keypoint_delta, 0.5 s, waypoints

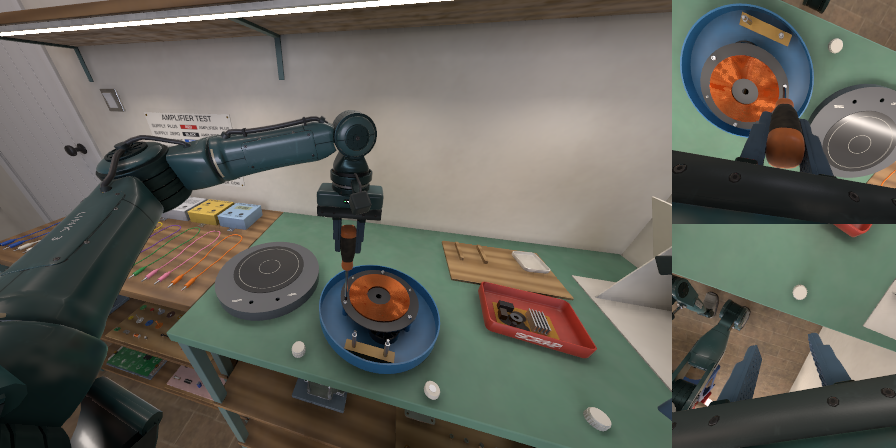R 410 306 116, 0 100 -1, 95 0 32, 54. L 24 265 362, -1 100 0, -99 -1 14, 29. Base. Camera 480, 0 51 86, 100 0 0

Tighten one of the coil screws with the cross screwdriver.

R500500500 L497500499538500476462499524 B500500500
